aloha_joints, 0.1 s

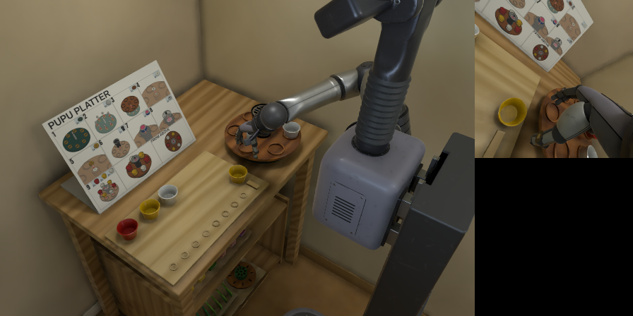R joints 69 65 93 130 36 82 -90, 445 -170 116, 0 0 -100, 94 -33 0, 68, tips 12 -1 104, 20 80 106, 5 79 105, -9 34 55. Torso joints 810. Base. Camera -109 624 975, 44 -59 -68, -80 -60 0
[1.209, 1.138, 1.625, 2.271, 0.629, 1.430, -1.576, 0.85, 0.012, -0.001, 0.104, 0.020, 0.080, 0.106, 0.005, 0.079, 0.105, -0.009, 0.034, 0.055, 0.810, 0.000, 0.000, 0.000]

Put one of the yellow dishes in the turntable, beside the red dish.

[1.158, 0.976, 1.562, 2.180, 0.529, 1.456, -1.475, 0.84, 0.012, -0.001, 0.104, 0.020, 0.080, 0.105, 0.005, 0.079, 0.105, -0.009, 0.034, 0.055, 0.810, 0.000, 0.000, 0.000]
